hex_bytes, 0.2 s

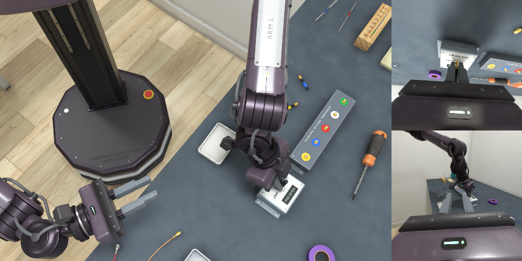R -92 674 166, 89 0 46, 46 -12 -88, 24. L 198 807 212, 41 88 -24, 51 0 86, 7. Camera 869, 0 92 40, 100 0 0

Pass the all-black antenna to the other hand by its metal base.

800800800800800800C7F80880181B800800800FFF
